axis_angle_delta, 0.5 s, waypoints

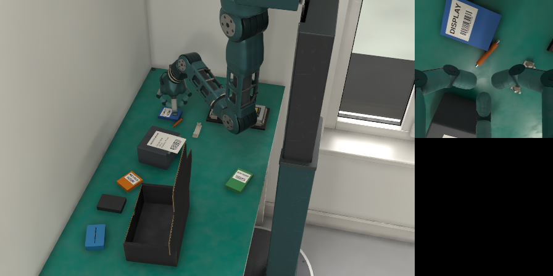R 347 -187 80, 0 -4 -100, -98 22 0, 20, tips 0 -18 137, 16 9 137, -16 9 137. Base. Camera -121 1250 1340, 17 -71 -68, -97 -23 0

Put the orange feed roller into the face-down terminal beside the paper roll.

position: -0.5 0.1 -3.0; rotation: 0.20 -0.05 -0.98 9.8; gripper: 2.1; thumb: 0.0 0.0 -0.1; index: 0.0 0.0 0.0; middle: 0.0 0.0 0.0
base: 0.0 0.0 0.0
